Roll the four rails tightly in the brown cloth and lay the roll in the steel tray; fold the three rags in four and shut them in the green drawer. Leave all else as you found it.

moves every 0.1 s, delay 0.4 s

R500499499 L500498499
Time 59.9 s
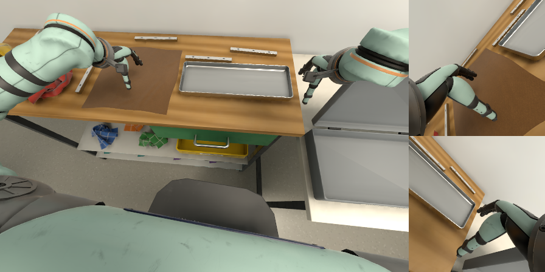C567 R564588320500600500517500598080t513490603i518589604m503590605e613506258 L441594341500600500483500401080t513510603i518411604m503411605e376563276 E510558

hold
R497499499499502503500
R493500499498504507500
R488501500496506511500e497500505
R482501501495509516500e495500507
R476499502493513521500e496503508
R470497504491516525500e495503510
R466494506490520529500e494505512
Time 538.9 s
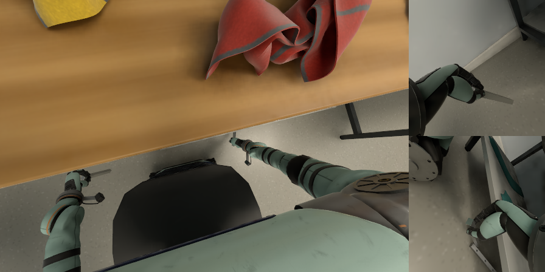C581 R573724257519598505415514552004t514528604i515550605m505538553e586606230 L408667222500600500554500416002t513467603i517455604m503449606e440587141 E485555

R501499499
hold
hold
hold
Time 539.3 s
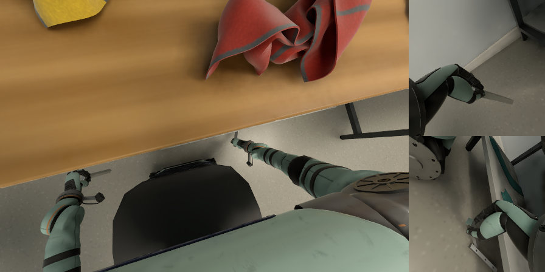C581 R575723256519598505415514552004t515528604i515550605m505538553e587606230 L408667222500600500554500416002t513467603i517455604m503449606e440587141 E485555

R499498499 B500499500
R497498499 B500497500
R494499499 B500494500
R492499498 B500492500
R490498497 B500490500
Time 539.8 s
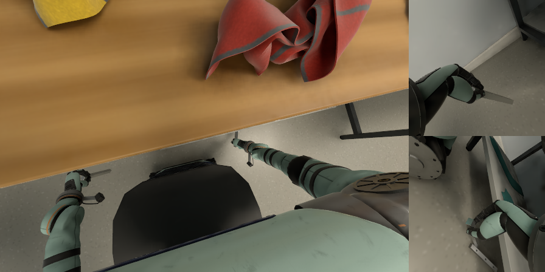C581 R575724256519598505415514552004t515528604i515550605m505538553e586606230 L408667222500600500554500416002t513467603i517455604m503449606e440587141 E485555

R489498497 B500488500
R487499497 B500487500
R486499496 B500486500
R486498496 Lt498491496 B500485499
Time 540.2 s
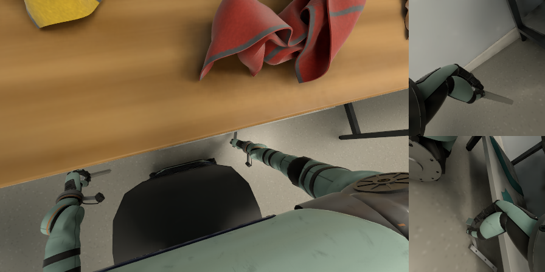C581 R573724255519598505415514552004t515528604i514550605m505538553e587606229 L408667222500600500554500416002t513467603i517455604m503449606e440587141 E485555

R486498497 B500485499
R486498497 B500485500
R487498497 B500485500
R488498497 B500486500
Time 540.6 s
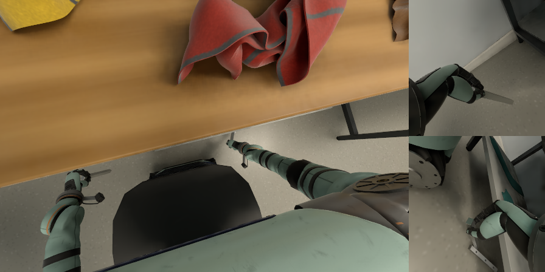C581 R567724254519598505415514552003t515528604i514550605m505538553e586606227 L408667222500600500554500416002t513467603i517455604m503449606e440587141 E485555

R489499497 B500488500
R490499497t504516494 B500490500
R492498498 B500491500
R494498498 B500493500
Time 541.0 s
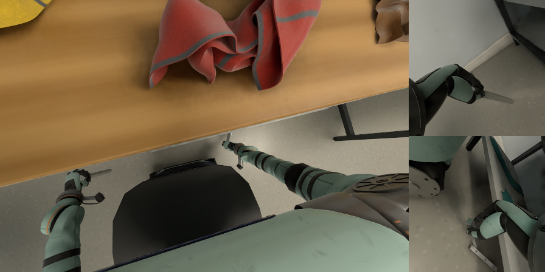C581 R561723253519598504415514552003t515528604i514550605m505538553e584607224 L408667222500600500554500416002t513467603i517455604m503449606e440587141 E485555

R496499499 B500496500
hold
R500498500
hold
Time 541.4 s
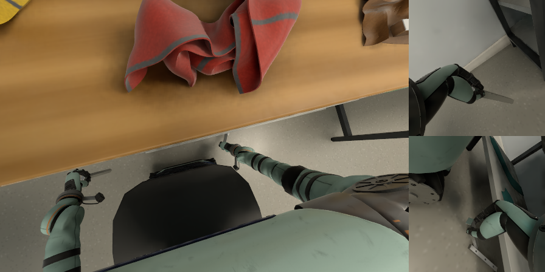C581 R556724252519598505415514552003t515528604i514550605m505538553e582608222 L408667222500600500554500416002t513467603i517455604m503449606e441587142 E485555

hold
R499498501500495500500
R499498502500489500500
R499499503500488500500
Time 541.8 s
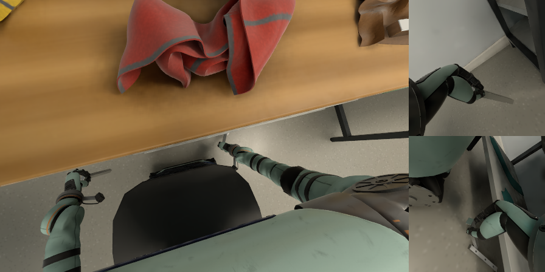C581 R555724251519598505415514552003t515528604i514550605m505538553e582608222 L408667222500600500554500416002t513467603i517455604m503449606e440587141 E485555

R500499504500489500500
R501498506500493500500
R505498507t500515494i501487495
R505499507
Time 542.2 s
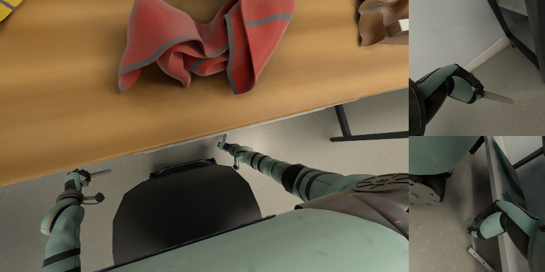C581 R555724252518598506412514545003t516528604i514550605m505538553e583607225 L408667222500600500554500416002t513467603i517455604m503449606e440587142 E485555

R505499507
R505498508
R505498508
R505498507
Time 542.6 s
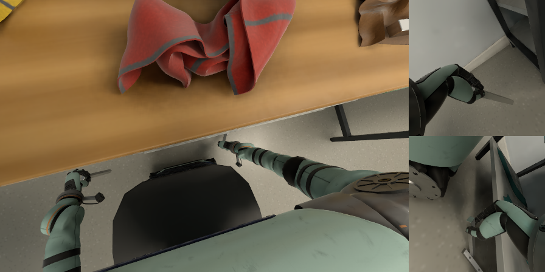C581 R556724255518598508407514535003t516528604i513550605m505538553e583607231 L408667222500600500554500416002t513467603i517455604m503449606e440587141 E485555

R504498507
R504499507
R505499507
hold
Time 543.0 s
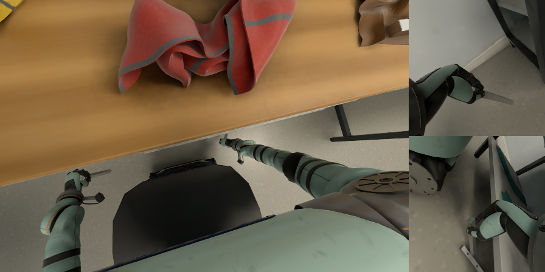C581 R558724258518598508407514535003t516528604i513550605m505538553e583607233 L408667222500600500554500416002t513467603i517455604m503449606e440587141 E485555

R501498501t500515494
hold
hold
R500498500500503500500
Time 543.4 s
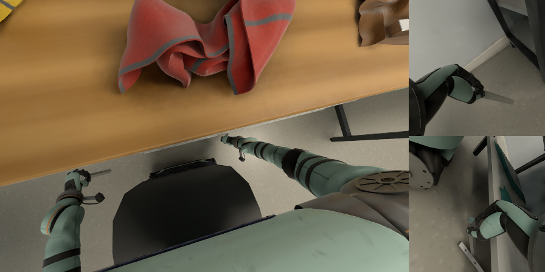C581 R560724261518598508407514535003t516528604i513550605m505538553e583607236 L408667222500600500554500416002t513467603i517455604m503449606e440587141 E485555

R500498500500507500500
R500499499500508500500
R501499499500508500500
R502498499500509500500
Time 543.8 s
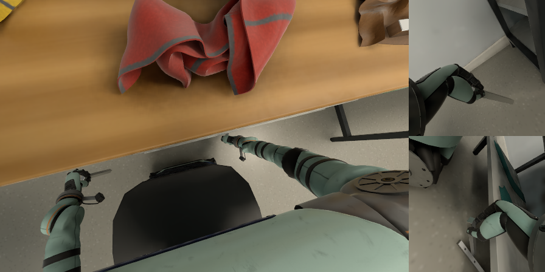C581 R560724261518598508408514535003t515528604i513550605m505538553e583607236 L408667222500600500554500416002t513467603i517455604m503449606e440587141 E485555

R501498500500509500500
R500498499501509499500
R501498499501508499500
R504498499500505500500
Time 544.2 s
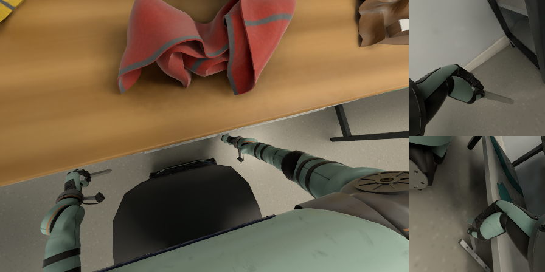C581 R560724261518598506412514545003t513528604i513551605m505538553e582607234 L408667222500600500554500416002t513467603i517455604m503449606e440587141 E485555

R505498499500503500500
R506499499
R506499499500501500500 Lt497491497
R506498499500502500500
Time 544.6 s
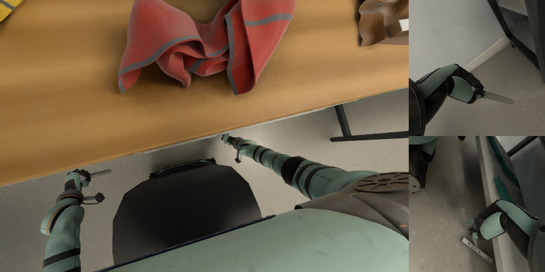C581 R561724261519598504418514556003t512528604i513550605m505538553e582607229 L408667222500600500554500416002t513467603i517455604m503449606e440587141 E485555

R506498499
R506498498500502499500
R506498498t507516495
R506499498500501500500
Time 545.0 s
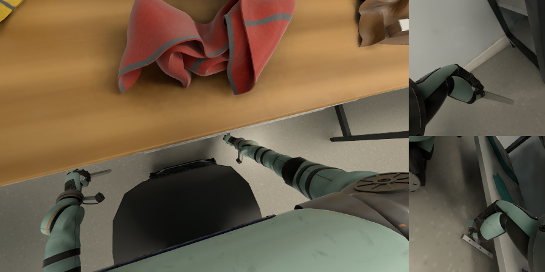C581 R564724260519598503420514559003t511528604i513550605m505538553e583607229 L408667222500600500554500416002t512467603i517455604m503449606e440587141 E485555

R506499499500502500500
R506498499
R506498499500502500500
R505498499
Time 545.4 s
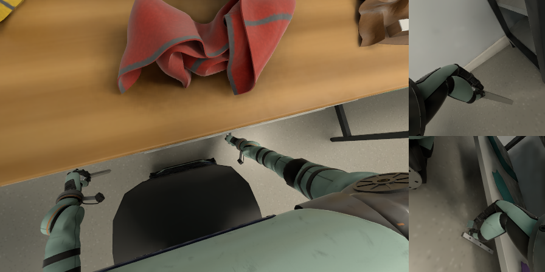C581 R566724259519598503421514560004t510527604i513550604m505538553e584607228 L408667222500600500554500416002t512467604i517455604m503449606e440587141 E485555

R505498499
R503499499500501499500t508517494i502489496
hold
hold
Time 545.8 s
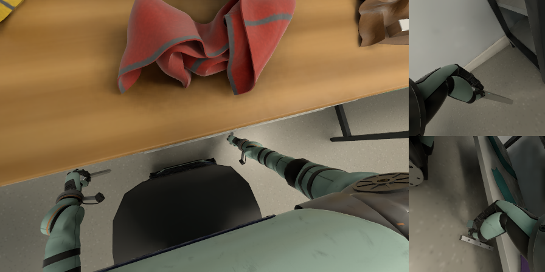C581 R568724259519598502423514562004t510527604i513550604m505538553e584607228 L408667222500600500554500416002t512467604i517455604m503449606e440587141 E485555

hold
R500498500500494500500
R499498500500488500500
R500498500500486500500
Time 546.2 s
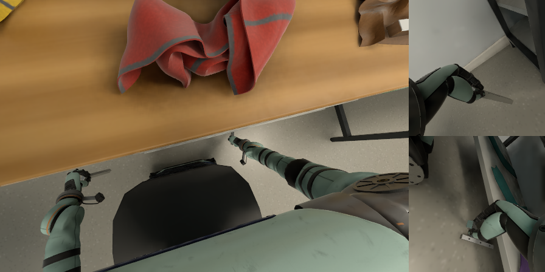C581 R570724259520598502423514563004t511527604i514550604m505538553e585607228 L408667222500600500554500416002t512467604i517455604m503449606e440587141 E485555

R500498500500486500500
R499498500500486500500
R499498500500485500500
R500498500499485500500
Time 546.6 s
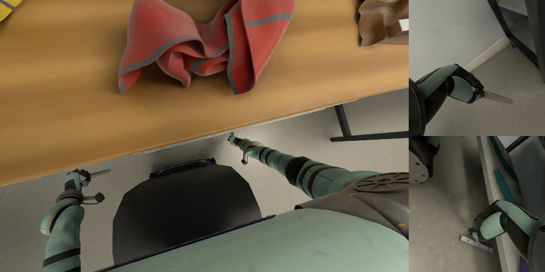C581 R569724259519598504418514555004t512527604i514550604m505538553e585606230 L408667222500600500554500416002t512467604i517455604m503449606e440587141 E485555

R500499501499487500500
R501499503500492500500
R501498505
R502498507
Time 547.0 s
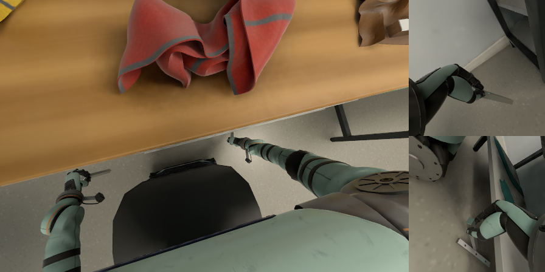C581 R569724259518598509408514535003t515528604i514550605m505538553e585606235 L408667222500600500554500416002t512467604i517455604m503449606e440587141 E485555

R503498508t501515495i502487496
R502498507
R502498506
Rt500514495i502486495
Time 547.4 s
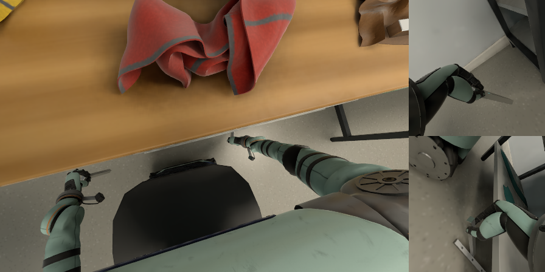C581 R570724261516598511404514523003t517528604i514551605m505538553e582606239 L408667222500600500554500416002t512467604i517455604m503449606e440587141 E485555

hold
hold
hold
R498498500 B500498500
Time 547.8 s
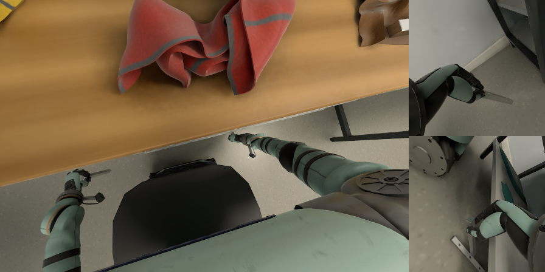C581 R571724264516598511404514523003t517529604i514551605m505538553e580606241 L408667222500600500554500416002t512467604i517455604m503449606e440587141 E485555

R495498499t499514495 B500495500
R493499498 B500493500
R491499497 B500491500
R489498497 B500489500
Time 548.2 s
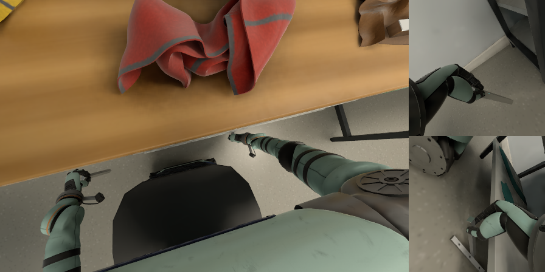C581 R571724264517598510404514523003t516529604i514551605m505538553e580606241 L408667222500600500554500416002t512467604i517455604m503449606e440587141 E485555

R488498497 B500487500
R487498497 B500486500
R486498497 B500486500
R485498496 B500485500
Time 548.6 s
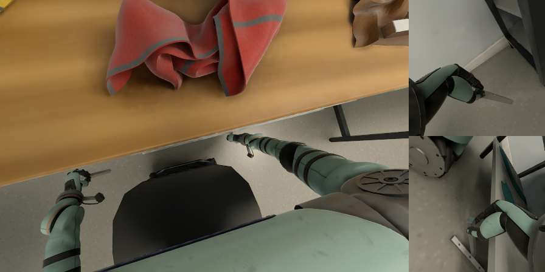C581 R568724263517598510404514523003t515529604i514551605m505538553e581606240 L408667222500600500554500416002t512467604i517455604m503449606e441587141 E485555

R485498496 B500485500
R485498496 B500485500
R486498497 B500485500
R487498497 B500487500
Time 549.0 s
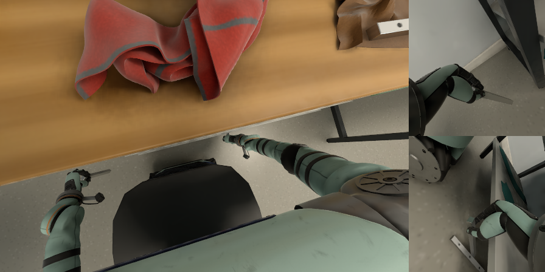C581 R561724262517598510404514523003t515529604i513551605m505538553e583606239 L408667222500600500554500416002t512467604i517455604m503449606e441587142 E485555

R489498497 B500488500
R490498498500499500500 B500489500
R492498498 Lt498490496 B500491500
R494498498t499514495i502485494 B500494500
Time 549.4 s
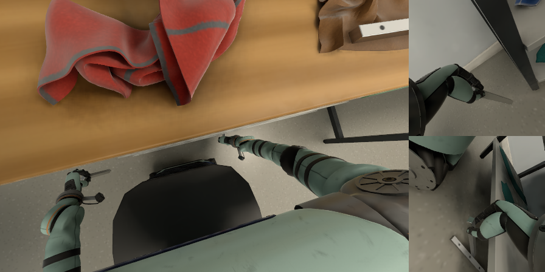C581 R555724260517598510404514523003t515529604i514551605m505538553e581607238 L408667222500600500554500416002t512467604i517455604m503449606e440587141 E485555

R496498499 B500496500
hold
hold
hold
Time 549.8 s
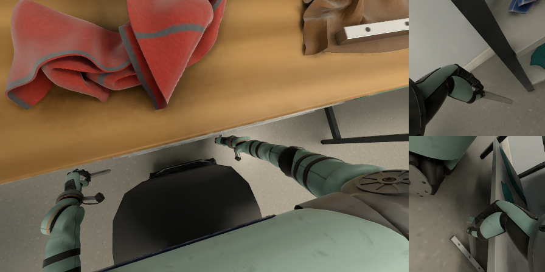C581 R550724259516598510404514523003t515529604i513551605m505538553e580607237 L408667222500600500554500416002t512467604i517455604m503449606e440587141 E485555

R500498500500504500500 L500498498
R501498500500509500500 L501498496e496498498
R501498499500510500500 L501498496e494497497
R501498499500510500500 L501498496e494497498
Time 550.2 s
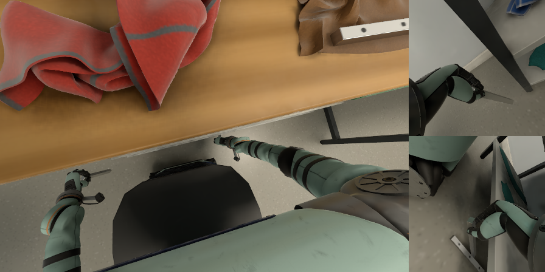C581 R550724259517598510404514523003t514529604i513551605m505538553e580607237 L408667222500600500554500416002t512467603i517455604m503449606e440587141 E485555

R501498500501510500500 L501497496
R500498500501510500500 L501498496
R500499499500510500500 L501498496
R501499500500510500500 L501498496
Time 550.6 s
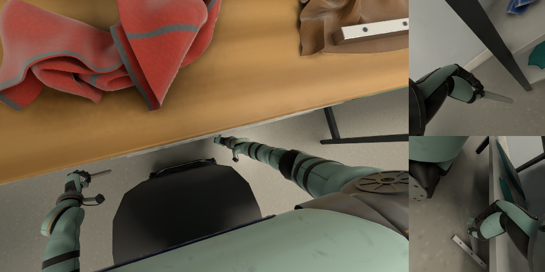C581 R550723259517598508406514532003t513529604i513551605m505538553e580607234 L408667221500600500554500416002t512467603i517455604m503449606e439585140 E485555

R501498500500510500500 L501498496
R501498500500510500500 L501498496
R502498499501507499500t505516494i503487495 L501498496
R505498498501504499500 L501498496
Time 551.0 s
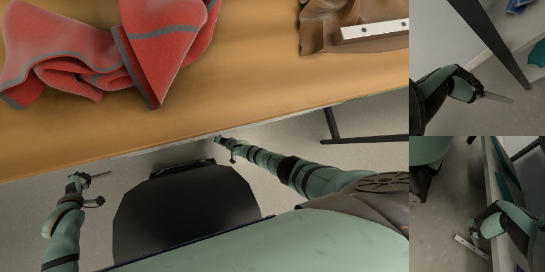C581 R550724259518598506412514546003t511528604i513550605m505538553e579608230 L408667219500600500554500416002t512467603i517455604m503449606e439584139 E485555

R506498499500503500500 L501498496
R506499499500503500500 L501498496
R506499498500503500500 L501498496
R505498498500503500500t507516494i500487495 L501498496
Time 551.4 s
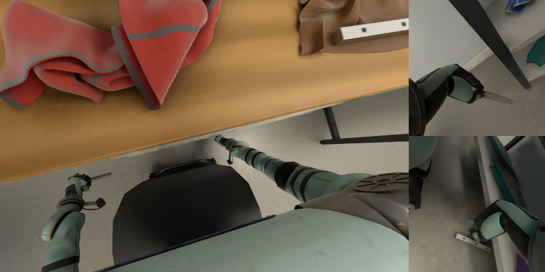C581 R551724259519598503419514558003t510528604i514550605m505538553e577609225 L409667218500600500554500416002t512467603i517455604m503449606e439583139 E485555

R505498499500503499500 L501498496
R506498499500503499500 L501498496
R506498499500503500500t509516494i500488495 L501498496
R506499499500503500500 L501498496
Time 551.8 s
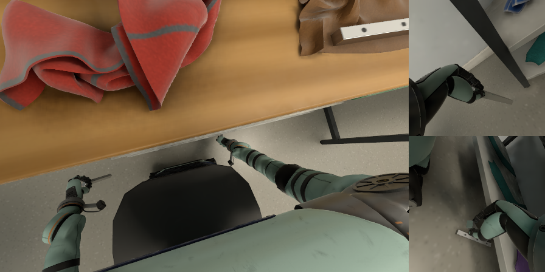C581 R554724258519598502422514561003t509528604i516550605m505538553e578609224 L409667216500600500554500416002t512467603i517455604m503449606e440582138 E485555

R506499499 L501498496
R505498498501502499500 L500498496
R505498498 L500498496
R504498499500502500500t509517494i502489496 L501498496
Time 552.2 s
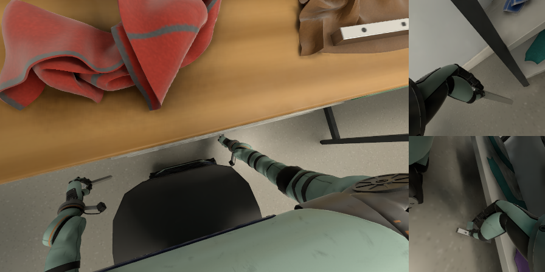C581 R556723258519598501425514564003t509528604i514550605m505538553e579608223 L409667214500600500554500416002t512467603i517455604m503449606e440582137 E485555

R504498499 L501498495
R505499499500502500500 L501498495
R505499499500502500500 L501498496
R505498499500502500500 L501498497
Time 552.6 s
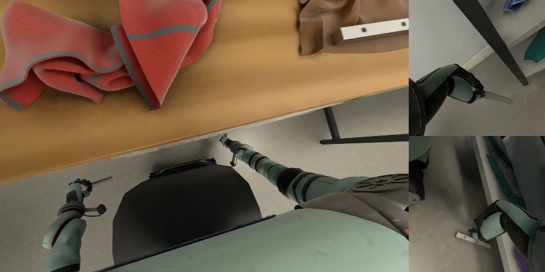C581 R559724257520598502426514566004t511527604i513550604m505538553e579608221 L410667213500600500554500416002t512467603i517455604m503449606e441580136 E485555

R506498498500502499500 L501498496
R505499499500502499500 L501498496
R503499499
hold
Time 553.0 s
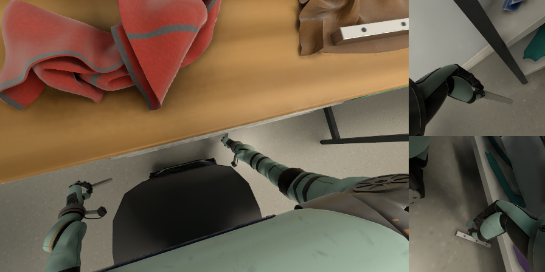C581 R560724257519598501428513568004t512527604i514550604m505538553e580608221 L410667211500600500554500416002t512467603i517455604m503449606e441579135 E485555

hold
hold
hold
hold
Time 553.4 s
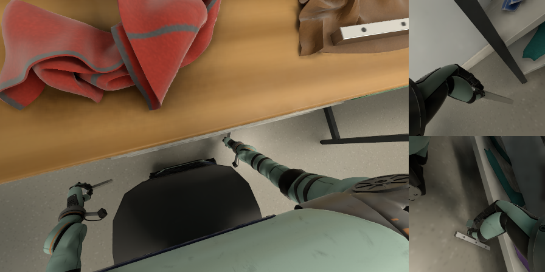C581 R562724256520598501429514569004t513527604i514550604m505538553e580608221 L410667210500600500554500416002t512467603i517455604m503449606e442579135 E485555

hold
hold
R501498500500502500500
R502498499500504500500
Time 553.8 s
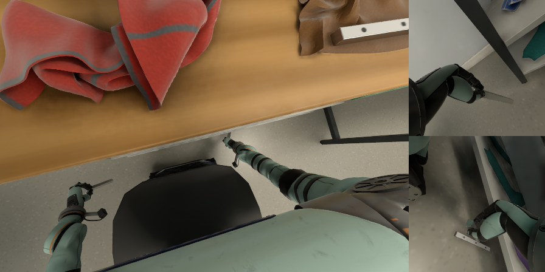C581 R562724256520598501429514569004t513527604i514550604m505538553e580608221 L410667210500600500554500416002t512467603i517455604m503449606e442579135 E485555

R503499498500504500500
R502499499500504500500
R502498499500505500500
R502498499500505500500t508518493
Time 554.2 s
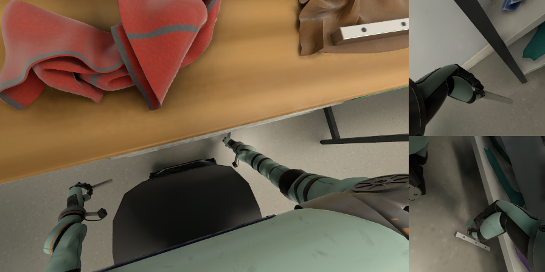C581 R562724256520598500430514570004t513527604i514550604m505538553e580608220 L410667210500600500554500416002t512467603i517455604m503449606e442579135 E485555

R502498499500504500500
R503499499500504499500
R503499499500504499500
R502498498500504500500
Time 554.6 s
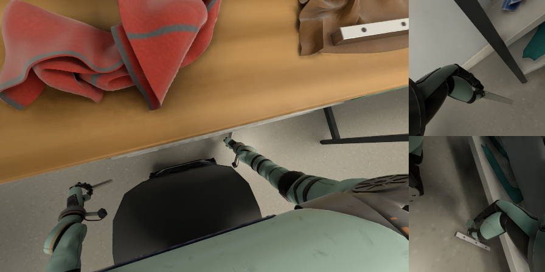C581 R563724256519598499434514574004t513527604i514550604m505538553e580608219 L410667210500600500554500416002t512467603i517455604m503449606e442579135 E485555

R501498498500504500500
R501499499500504500500
R502499500500504500500
R502498499500503500500
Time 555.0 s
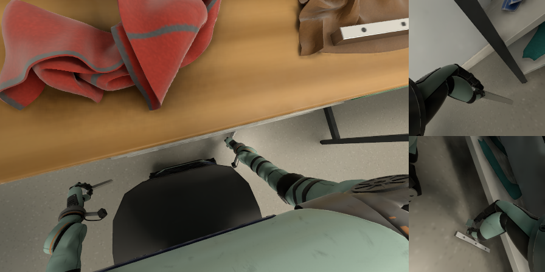C581 R564724255520598498439514578004t514527604i514550604m505538553e579608217 L410667210500600500554500416002t512467603i517455604m503449606e442579135 E485555

R502498498500503499500
R502498499500504499500
R503499498500503500500
R504499497
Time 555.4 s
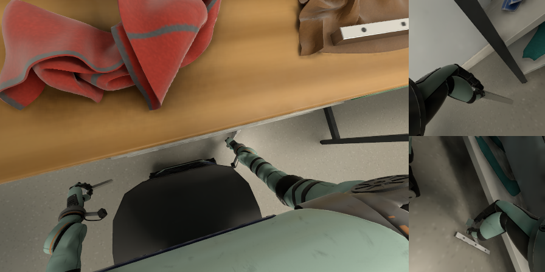C581 R565724255519598497443513581004t514527604i514550604m505538553e578608216 L410667210500600500554500416002t512467603i517455604m503449606e442579135 E485555

R505498496500501500500
R505498496 Lt499490496
R504499496499502500500
R504499496
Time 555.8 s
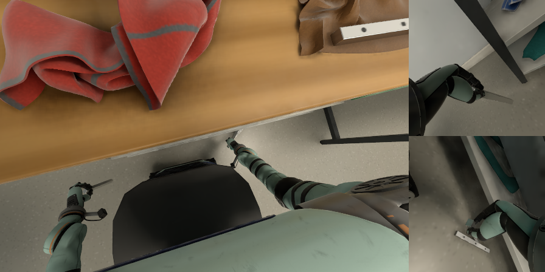C581 R566724254519598496447513584004t514527604i514550604m505538553e577608215 L410667210500600500554500416002t512467603i517455604m503449606e442579135 E485555

R505498497
R505498497500501500500
R505499496
R505499497500502499500
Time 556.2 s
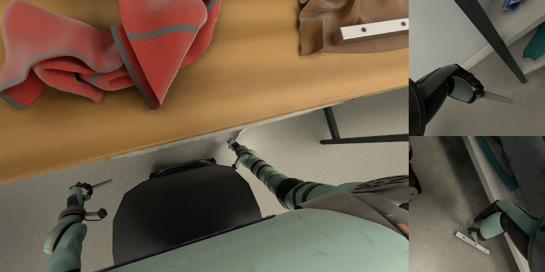C581 R568724252519598495448514584004t514527604i514550604m505538553e578608214 L410667210500600500554500416002t513467603i517455604m503449606e442579135 E485555

R503499498
hold
R500498499500500500500
R500498500
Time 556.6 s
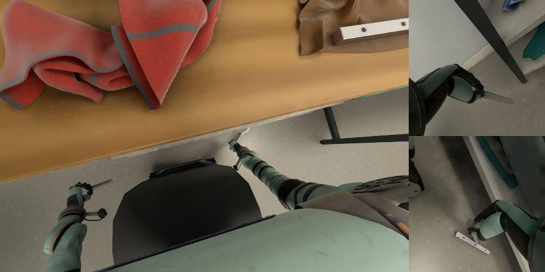C581 R570724251519598495449514585004t514527604i514550604m505538553e579608213 L410667210500600500554500416002t513467603i517455604m503449606e442579135 E485555

hold
hold
R501499500500503500500
R501499500500505500500t505517494i501489497
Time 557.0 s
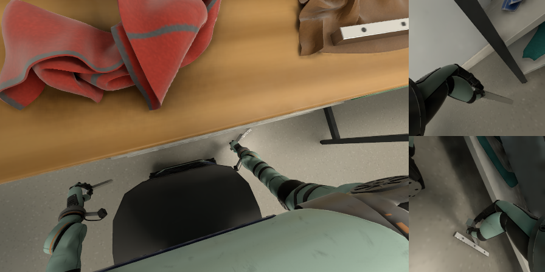C581 R571724251519598495450514585004t515527604i514550604m505538553e579607213 L410667210500600500554500416002t513467603i517455604m503449606e442579135 E485555

R501498500500506500500
R502498500500506500500
R502499500500506500500
R501499500500506500500
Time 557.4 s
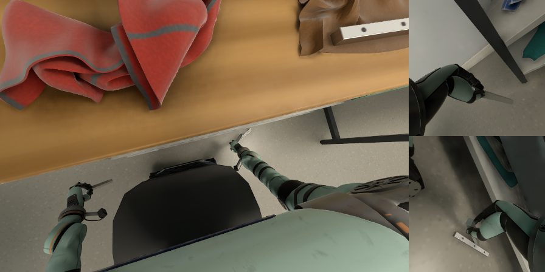C581 R571724251519598495451514586004t515527604i514550604m505538553e579608213 L410667210500600500554500416002t513467603i517455604m503449606e442579135 E485555

R501498500500506500500
R501498500500506499500
R501499500500505499500
R501499500500505500500t505516494i502487495
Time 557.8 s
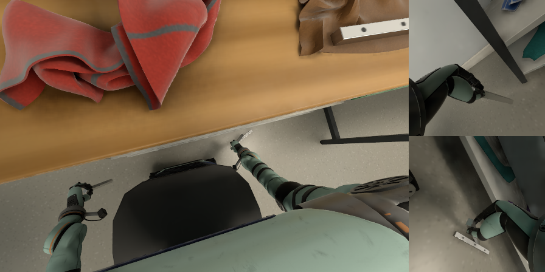C581 R571724251518598494458514590004t514528604i513551605m505538553e577608212 L410667210500600500554500416002t513467603i517455604m503449606e442579135 E485555

R501498500500506500500
R501498500500506500500
R501499500500505500500
R501499500500505500500
